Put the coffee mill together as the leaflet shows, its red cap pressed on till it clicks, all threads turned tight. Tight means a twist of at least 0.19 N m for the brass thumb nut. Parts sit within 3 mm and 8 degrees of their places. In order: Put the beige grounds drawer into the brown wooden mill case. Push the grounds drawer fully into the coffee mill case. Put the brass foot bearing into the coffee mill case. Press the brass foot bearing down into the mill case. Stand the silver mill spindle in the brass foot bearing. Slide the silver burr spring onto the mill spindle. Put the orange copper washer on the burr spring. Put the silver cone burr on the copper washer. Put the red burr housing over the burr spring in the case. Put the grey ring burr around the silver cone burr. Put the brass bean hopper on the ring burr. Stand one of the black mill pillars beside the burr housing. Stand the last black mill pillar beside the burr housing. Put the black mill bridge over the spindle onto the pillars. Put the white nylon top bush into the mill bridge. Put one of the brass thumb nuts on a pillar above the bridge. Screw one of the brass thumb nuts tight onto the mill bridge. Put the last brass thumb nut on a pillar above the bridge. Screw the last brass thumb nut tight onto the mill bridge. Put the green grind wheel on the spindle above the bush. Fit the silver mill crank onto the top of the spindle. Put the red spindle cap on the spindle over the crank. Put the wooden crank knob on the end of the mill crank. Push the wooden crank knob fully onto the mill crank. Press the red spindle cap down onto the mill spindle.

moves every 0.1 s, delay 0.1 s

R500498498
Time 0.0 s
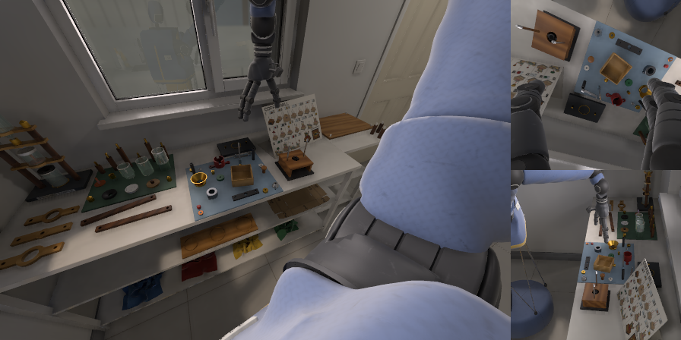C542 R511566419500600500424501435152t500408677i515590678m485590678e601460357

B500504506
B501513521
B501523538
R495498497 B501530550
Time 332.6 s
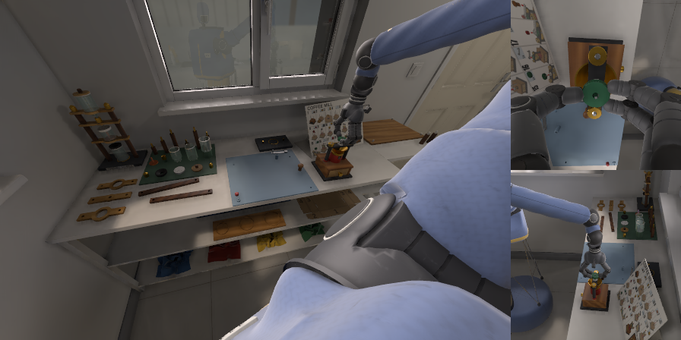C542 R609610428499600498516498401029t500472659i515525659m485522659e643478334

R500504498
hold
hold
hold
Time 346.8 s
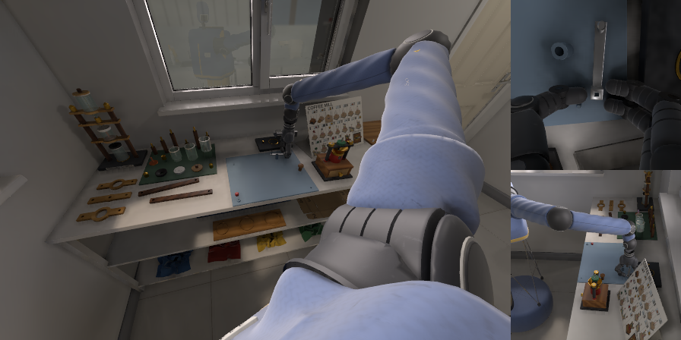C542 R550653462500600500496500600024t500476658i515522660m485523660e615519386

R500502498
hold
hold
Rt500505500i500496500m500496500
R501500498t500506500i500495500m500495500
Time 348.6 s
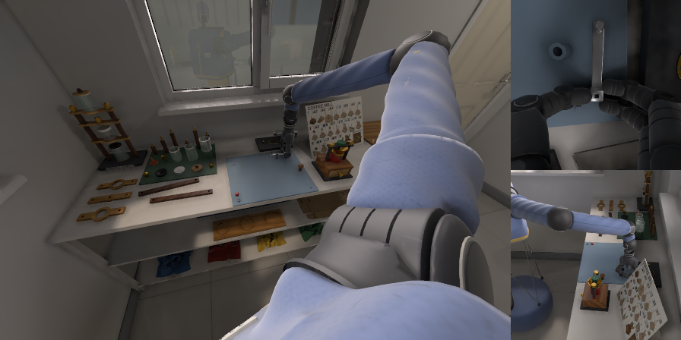C542 R550654462500600500496500600011t500483657i515517660m485515659e615519386

R500474498500492500500
R499465498500486500500
R499461499500482500500
R499464499500481500500
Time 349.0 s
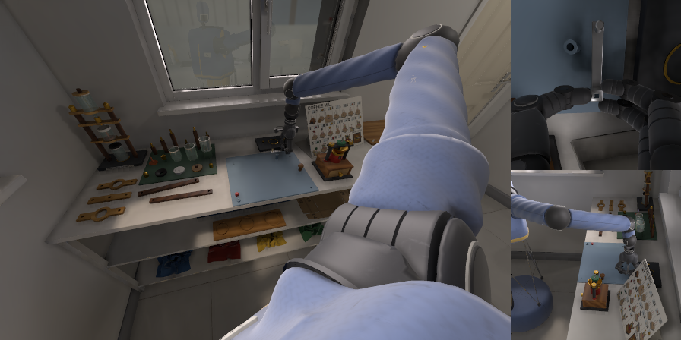C542 R550643461499600501481499598010t500483657i515516660m485515659e617514383

R500467499500481500500
R500469498500481500500
R500470499500482500500
R499470499500482500500
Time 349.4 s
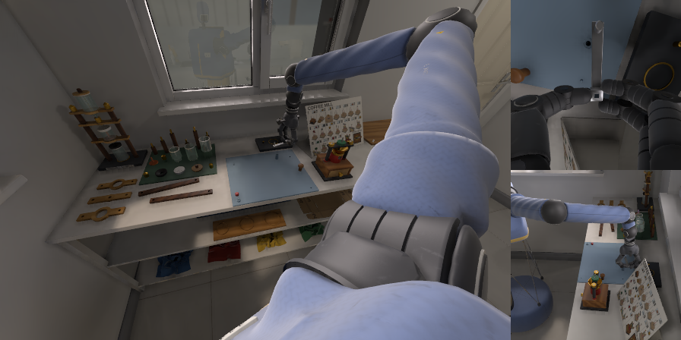C542 R550629462499600501454499589010t500483657i515516660m485515659e617507380

R499472498500481500500
R500472498500481500500
R500473499500482500500
R500474499500481500500
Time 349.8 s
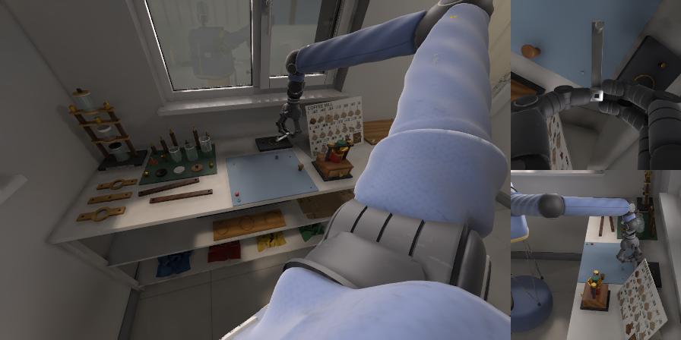C542 R550618462498600501432498573010t500483657i515516660m485515659e616499377

R501475498500481500500
R502474498500481501500
R503475497500482501500e500492496
R504476496500482500500e498489495
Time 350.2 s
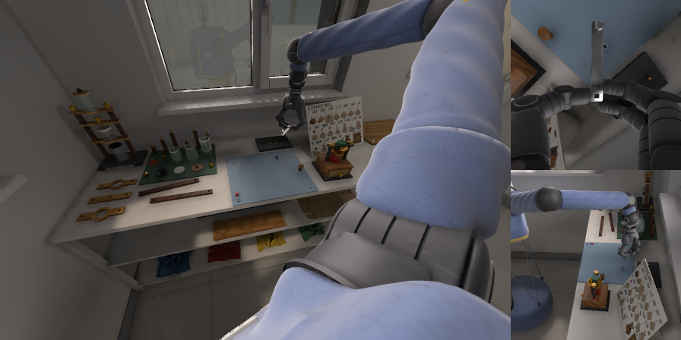C542 R551607461497600500414498550010t500483657i515516660m485515659e616494374

R505478495500482500500e491477492
R507478495500481500500e490473489
R509478493500481500500e495480490
R511480492500482500500e500487491
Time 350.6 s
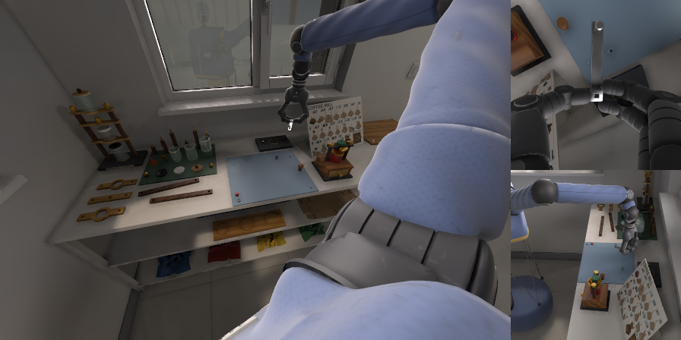C542 R554598460497600500403497524010t500483657i515516660m485515659e615484368

R512482492500482500500e501489491
R513484491500482500500e501490491
R514485490499481500500
R515486490499481500500
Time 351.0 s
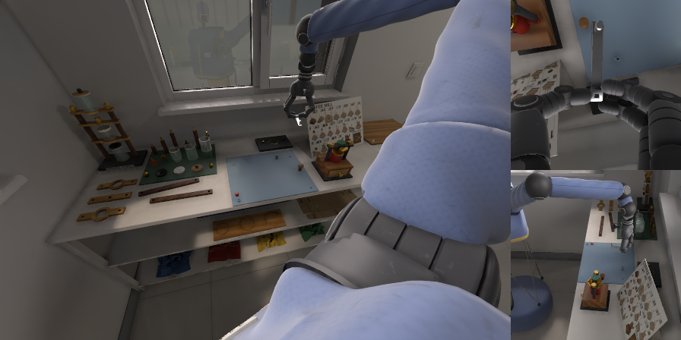C542 R559592456497600499400497497010t500483657i515516660m485515659e616478363

R515487490500482500500t500506498i500492495m500495497
R516489489500482501500
R518491488500481501500
R518493488499481500500
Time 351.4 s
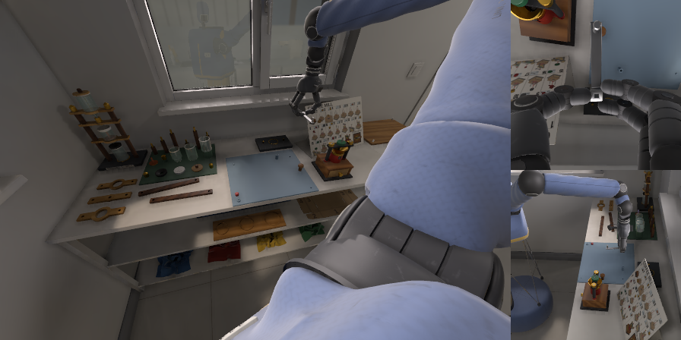C542 R566587453496600498405496469010t500483658i515516660m485514659e620474357

R518493488499482499500
R517493488500482499500
R518494488500481500500
R519494488500481500500
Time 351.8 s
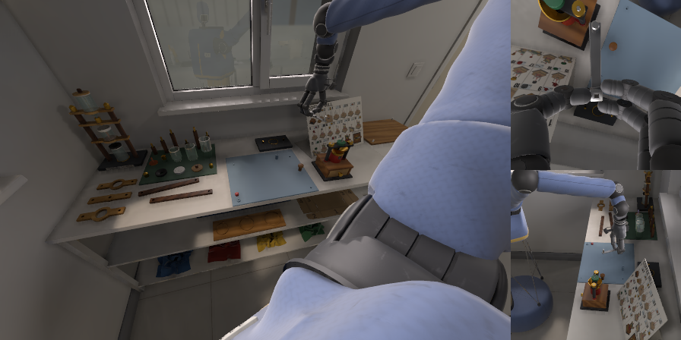C542 R574585448497600496418496444010t500483658i515516660m485514659e621470351

R519494488499482500500
R519494487499481500500e505498493
R518495487500481500500
R519495488500482500500
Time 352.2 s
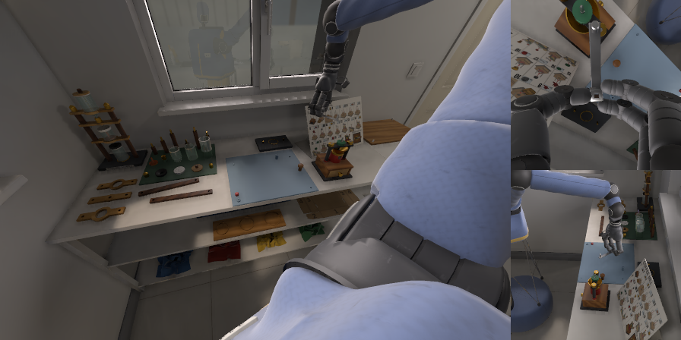C542 R583583443498600495437495423010t500483658i515516660m485514659e624467345

R520494487499482499500
R519494487499482499500
R519495487500481500500
R521497487500481500500
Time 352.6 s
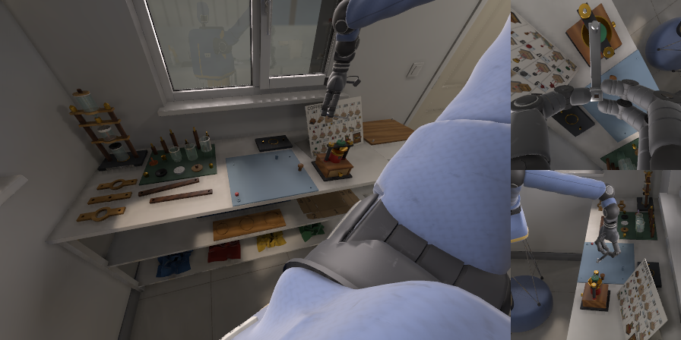C542 R591582438500600494460494408010t500483658i515516660m485514659e624462339

R523499486500481500500m500497499
R522503485499482500500
R521507486499482499500
R520511487500481499500
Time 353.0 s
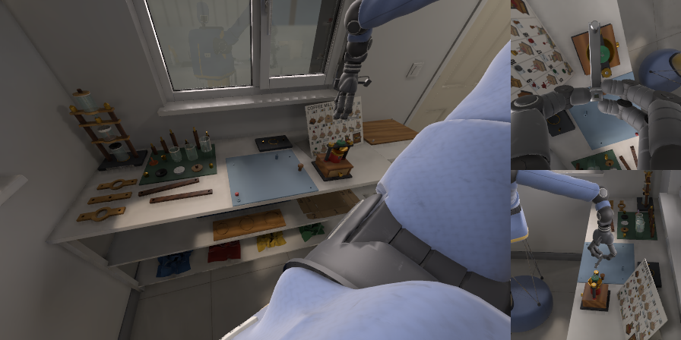C542 R601583433501600493488493401010t500483658i515516660m485514659e625459334

R517517488500481500500
R515523489500482500500
R511528492500482500500
R507530494500482499500
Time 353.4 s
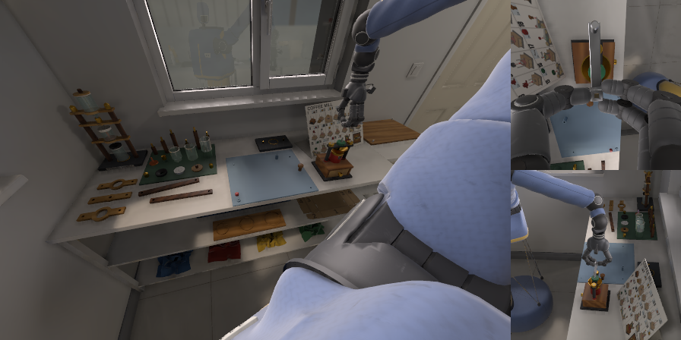C542 R608592429503600494516493401010t500483658i515516660m485514659e627460333

R503526496500486499500
R501518498500490500500
R500508498501495500500
hold
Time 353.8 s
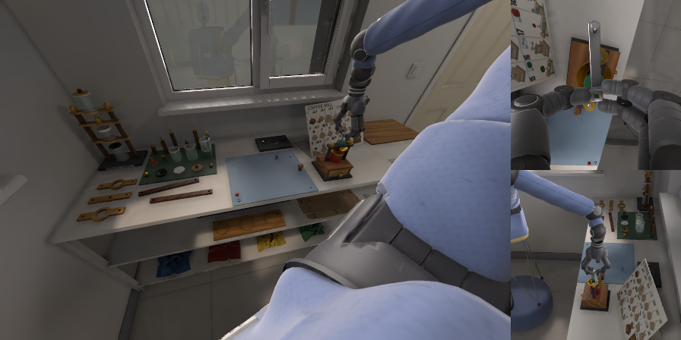C542 R610603428505600494534492406010t500483658i515516660m485514659e628463336

hold
hold
hold
R499499498503503499500
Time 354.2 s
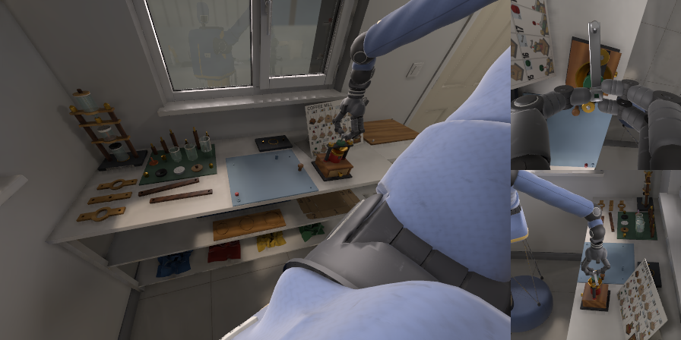C542 R609603428505600495535493406010t500483658i515516660m485514659e628463336

R498500498505506498500
R499501498
R499503498
R499504499
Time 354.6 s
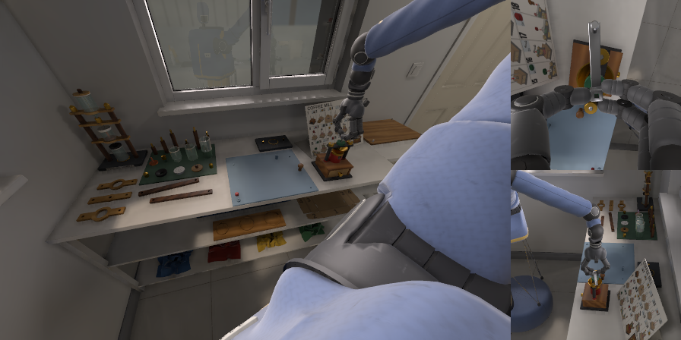C542 R609604428507600499530497405010t500483658i515516660m485514659e630464334

R500504499
R500503498
R500503498
R500503498
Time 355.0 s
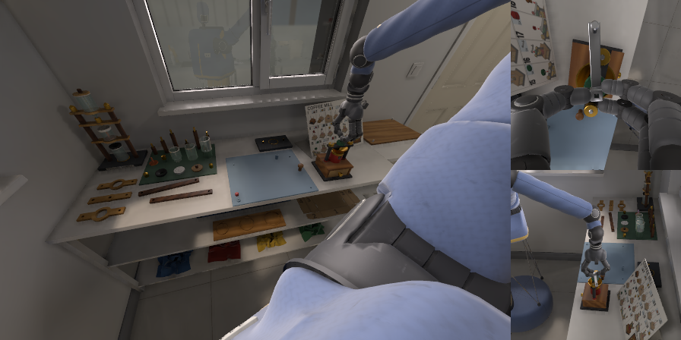C542 R609606427507600498530497405010t500483658i515516660m485514659e630465335

R500503499
R500503499
R500503498
hold
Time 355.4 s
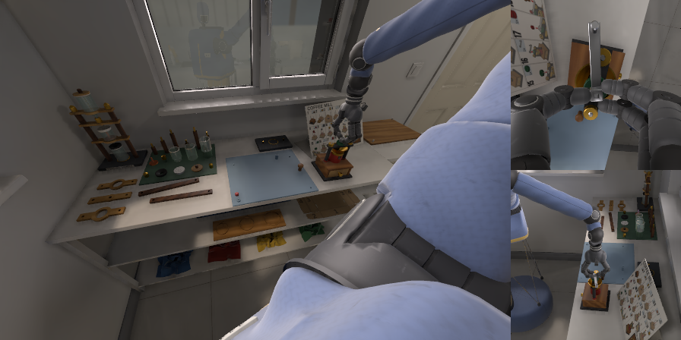C542 R609608428507600498530497405010t500483658i515516660m485514659e631466336

hold
R499498499
hold
Ri500491494m500497499
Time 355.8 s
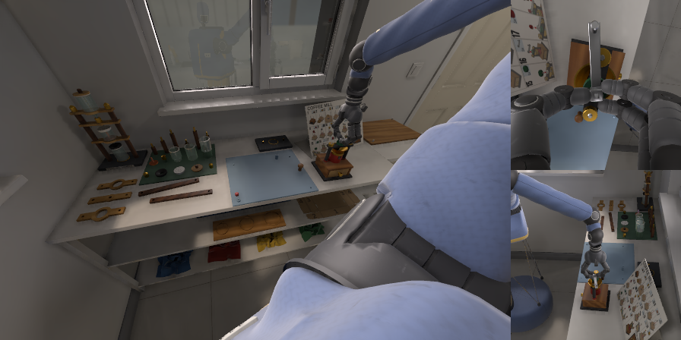C542 R609609427507600499530497405010t500483658i515516660m485514659e631466336

R500498499501501500500
R500498499501506500500
R500498499500511500500
R500498499500513500500
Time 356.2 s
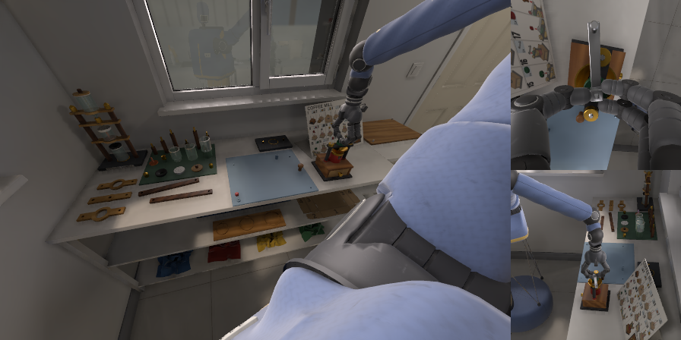C542 R609609428507600499524497403010t500483658i515516660m485514659e632467336

R500499499500514500500
R500498499500514500500
R500498498500513500500
R500498498500513500500
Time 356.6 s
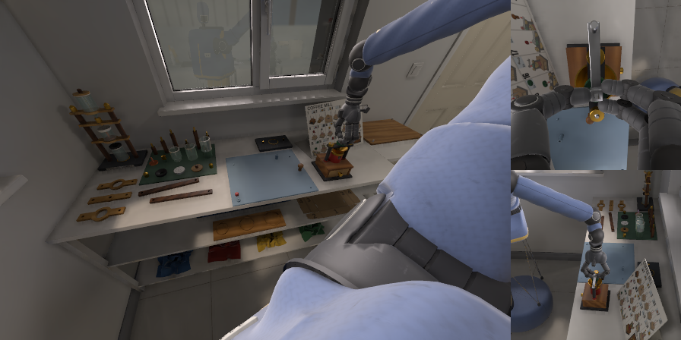C542 R609609428506600497504497400010t500483658i515516660m485514659e634469336

R500499499500511500500
R500499499500502500500
R500500498500493500500
R500500498500489500500e494497504
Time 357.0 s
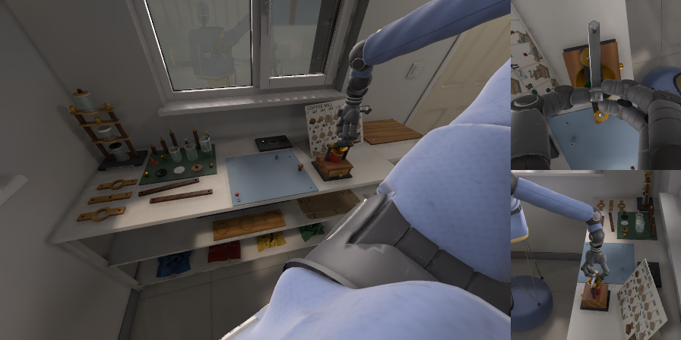C542 R609609428505600497495497400010t500483658i515516659m485514659e634470336

R499499498500489500500
R499498498500493500500
R500498499
hold
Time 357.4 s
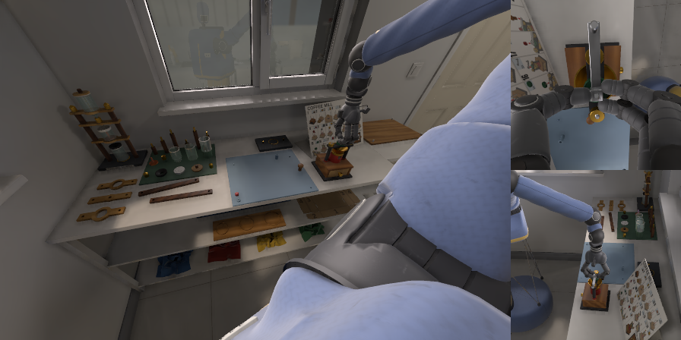C542 R609609428506600497507497400010t500483658i515516659m485514659e633468337

hold
Rt500505498i500493496m500498499
Rt500502500i500498499m500499500
Rt500499500i500501500m500501500
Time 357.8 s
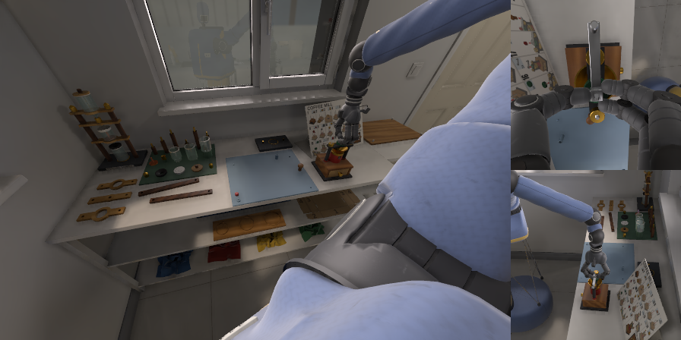C542 R609609428506600497507497400011t500482658i515516660m485514659e632468337

Rt500498500i500502500m500502500
Rt500497500i500503500m500503500
Rt500496500i500504500m500505500
Rt500495500i500505500m500507500
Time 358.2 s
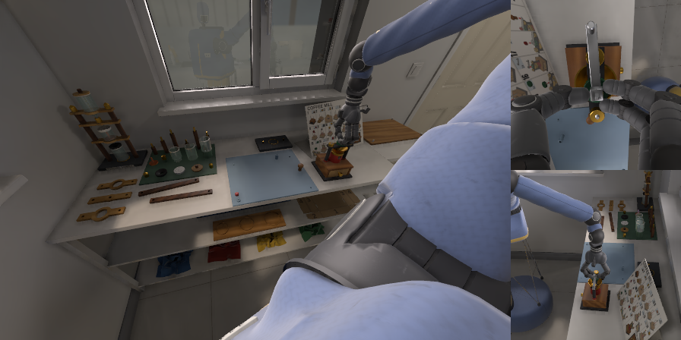C542 R609609428506600497507497400017t500479658i515520660m485518659e632468337

hold
Rm500503501
hold
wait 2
R500496498
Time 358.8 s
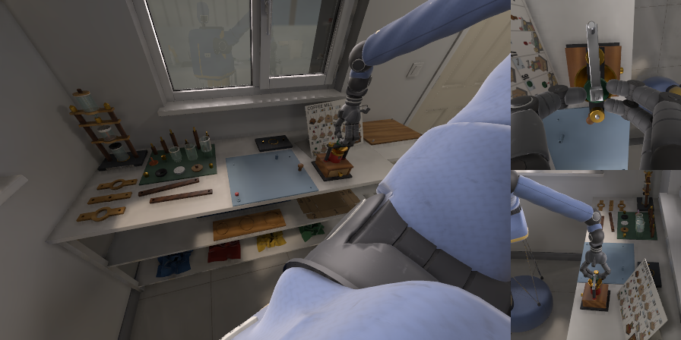C542 R609609428506600497507497400025t500475658i515523660m485523660e632468337

R500487498
R497478498
R485478493501503500500
R472484488500508500500
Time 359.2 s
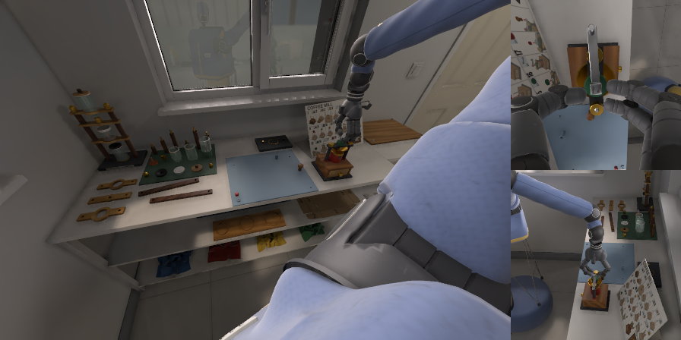C542 R607603427506600498506497400025t500475658i515523660m485523660e631465334

R461498484500512500500
R454510482500514500500
R452516482500515501500
R452516481500517501500
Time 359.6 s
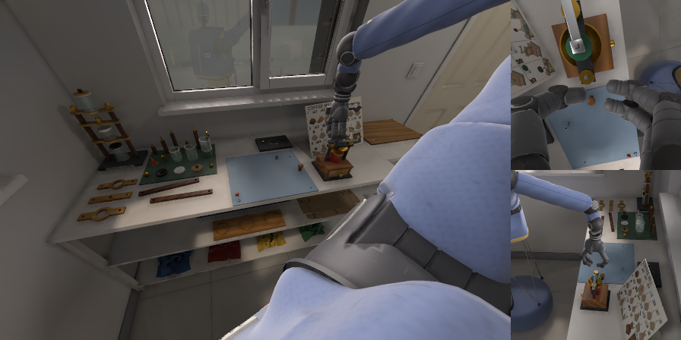C542 R588606420505600497486498401025t500475658i515523660m485523660e632468337

R452515480500518501500
R453514481500518502500
R456514482500518502500e500519521
R457514483501519501500
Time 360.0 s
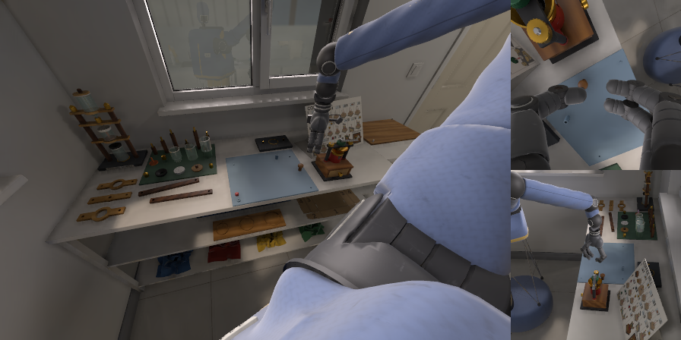C542 R568613413503600497460498408025t500475658i515523660m485523660e633476345

R457514483501519501500
R458513483500519501500
R460513483500518501500
R459513483501518501500
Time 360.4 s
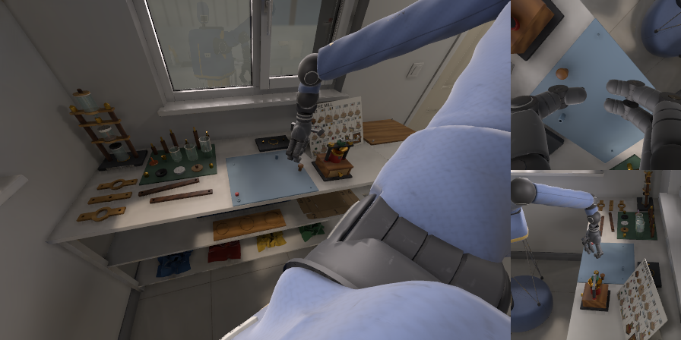C542 R550619406502600497436499423025t500475658i515523660m485523660e629483356

R459512483501518501500e485513524
R459512484501519501500e481510524
R459513484501519501500e478508524
R459513483500518501500e473506525
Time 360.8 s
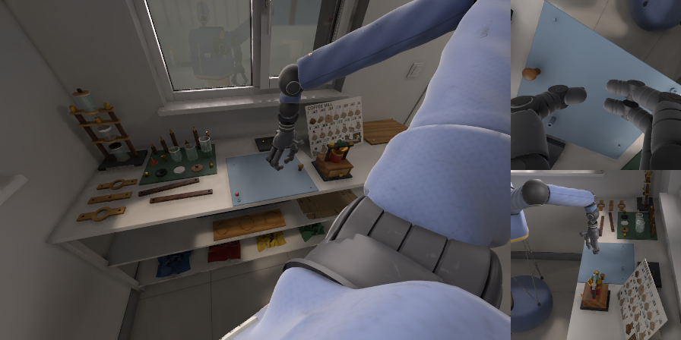C542 R532626399502600498417500444025t500475658i515523660m485523660e619485367

R458513483500518502500e469504524
R455514482501519501500e464502525
R455514482501518501500e459502524
R453514482501518501500
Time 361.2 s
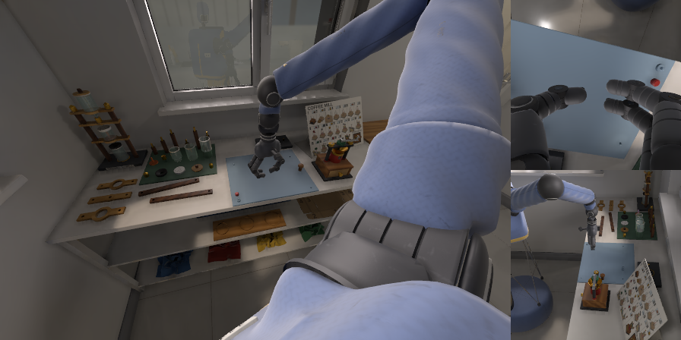C542 R513632392501600499405501469025t500475658i515523660m485523660e600484378

R452515481501517501500
R452515481500516501500
R455514483500514501500
R460513485500512501500
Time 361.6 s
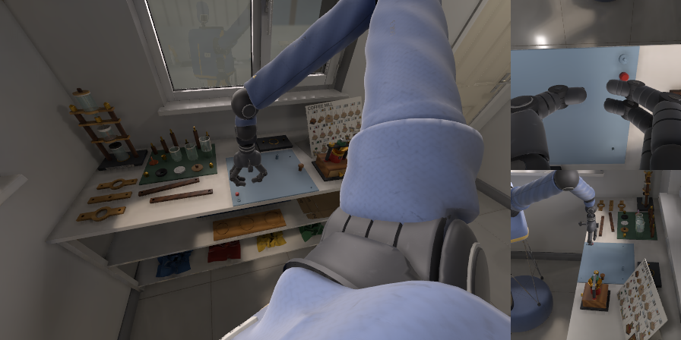C542 R493639385501600500400501492025t500475658i515523660m485523660e575483387

R473511489500508502500
R485510494500505501500
R494505498
R499501499
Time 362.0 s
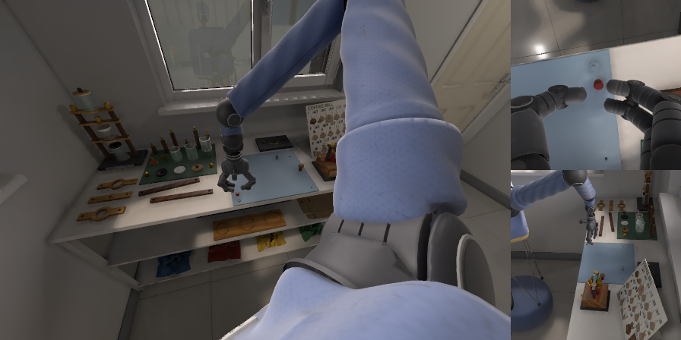C542 R485644382501600500400501501025t500475658i515523660m485523660e565485390

R500499499501500501500
hold
R500498499
hold
hold
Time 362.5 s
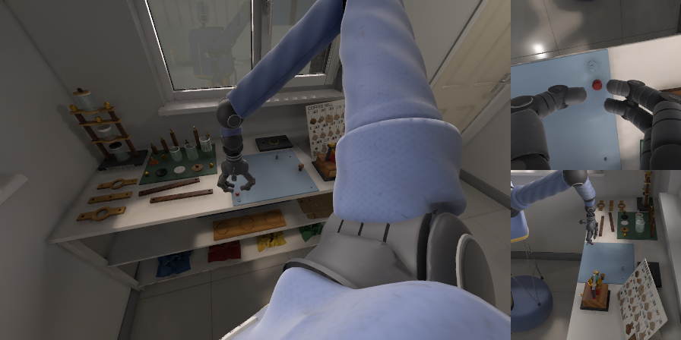C542 R485644382500600501400500501025t500475658i515523660m485523660e565485390

hold
R501499499
hold
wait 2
R500506499
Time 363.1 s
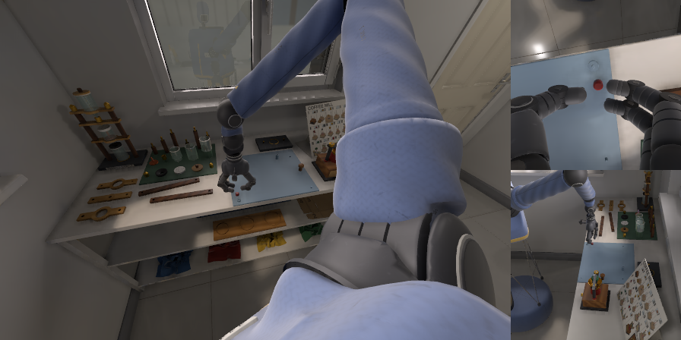C542 R485644382500600501400500501025t500475658i515523660m485523660e565485390

R500515500
R500519501
R500517500
R500512499
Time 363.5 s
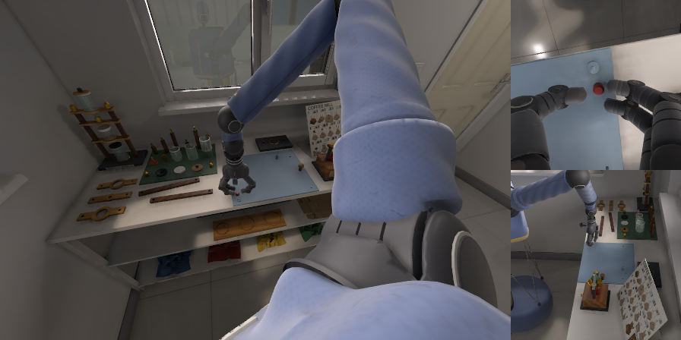C542 R485652382500600500400500501025t500475658i515523660m485523660e562490393

R500507498
hold
hold
hold
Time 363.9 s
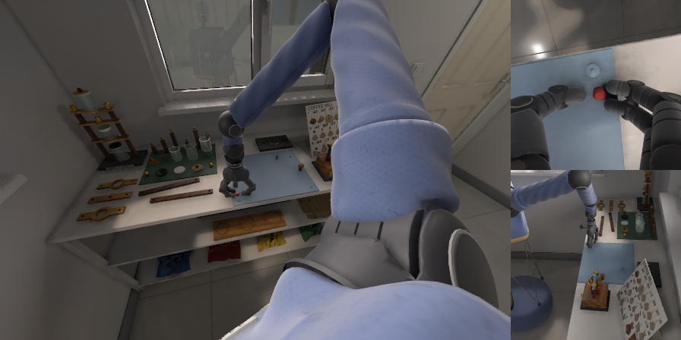C542 R485654382500600501400500501025t500475658i515523660m485523660e561491394

R500499499
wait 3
R499500499
hold
R500499499
hold
Rt500506500i500495500m500495500
R500500499
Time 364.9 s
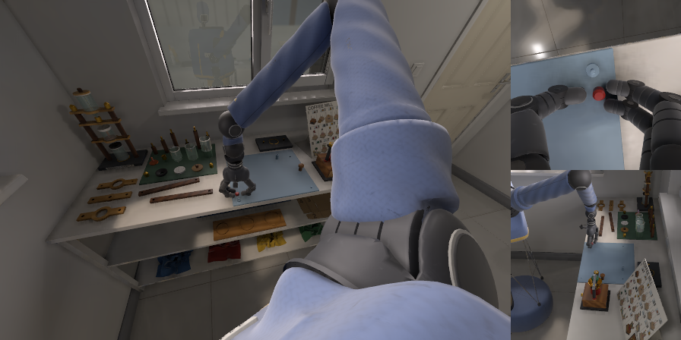C542 R485654383500600501400500501023t500477658i515522660m485522660e561491394

Rt500505500i500495500m500495500
Rt500503500i500495500m500495500
Ri500495500m500495500
Rt500503500i500495500m500495500
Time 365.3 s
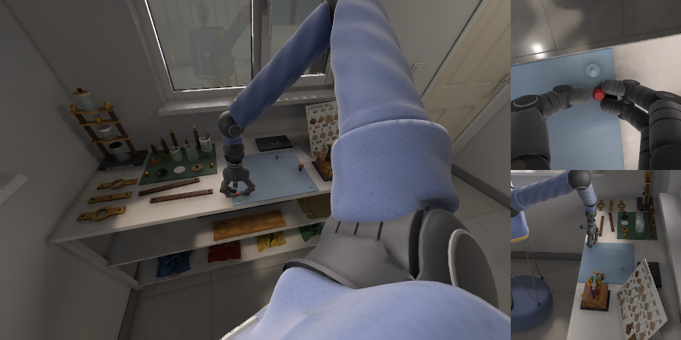C542 R485654383500600501400500501012t500481658i515516660m485516660e561491394

Rt500503500i500495500m500495500
Rt500504500i500495500m500495500
Rt500499500i500501500m500495500
Rt500500499i500499500m500500499
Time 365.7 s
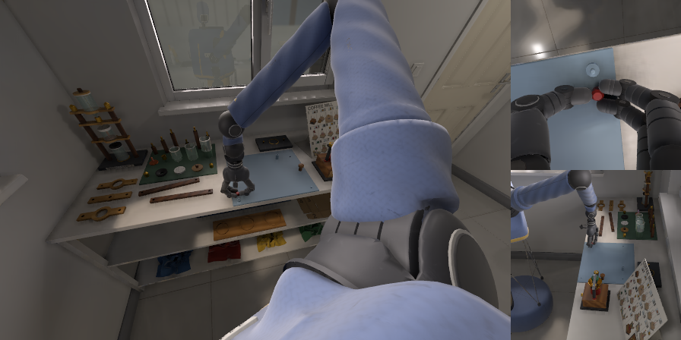C542 R485654383500600501400500501007t500483659i515513660m485511660e561491394

Rt500502499i500498499m500500499
Rt500504499i500497499m500499499
Rt500505498i500496498m500497499
hold
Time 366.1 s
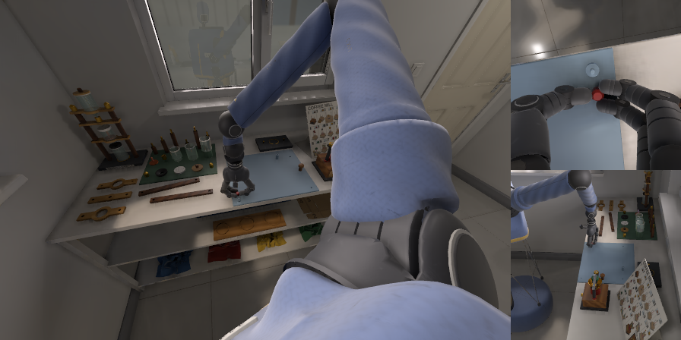C542 R485654383500600500400500501006t500484658i515513660m485511659e561491394

Ri500495498
Rm500497499
hold
hold
R500495498
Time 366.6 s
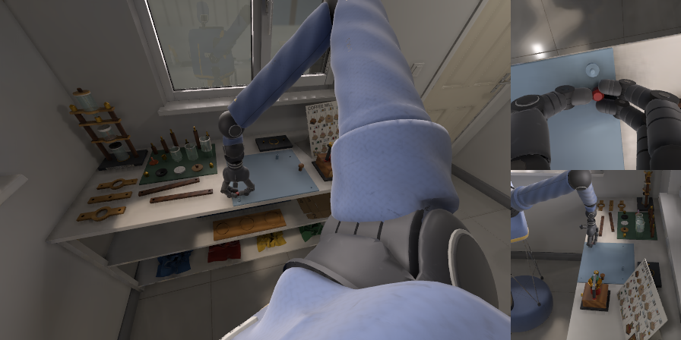C542 R485654383500600501400500501005t500484658i515513659m485511659e561491394

R502489499
R510481503500496500500
R521476507500493500500
R534476511500489500500
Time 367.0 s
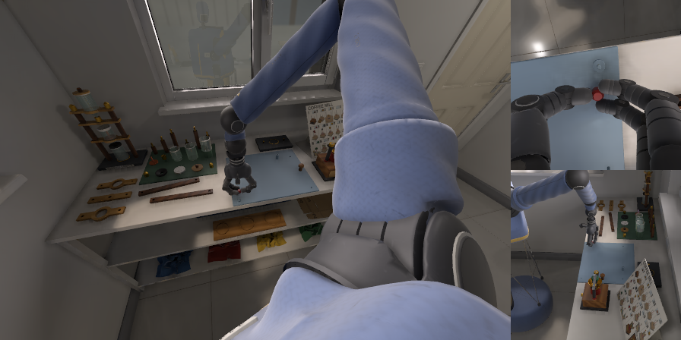C542 R490647384500600500400500496005t500484658i515512659m485511659e570488390

R543478514500487500500
R546479516500485500500
R546479516500483499500
R544480516500482499500
